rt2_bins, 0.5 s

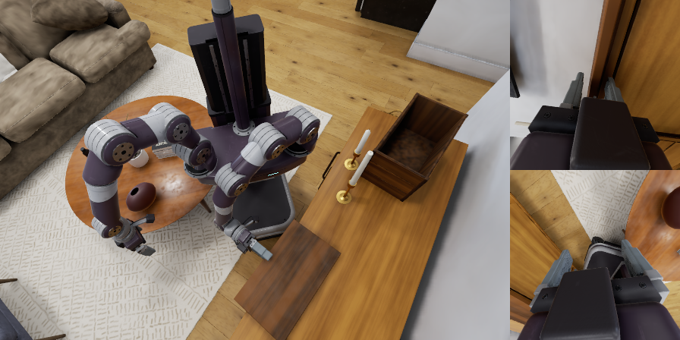R 291 -439 79, 0 -1 -100, -87 -49 1, 94. L 430 -5 15, 77 64 2, 1 1 -100, 42. Camera 586 0 974, -48 2 -88, 19 98 -9

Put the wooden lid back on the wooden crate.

0 128 128 128 128 128 128 0 128 128 129 128 128 128 250
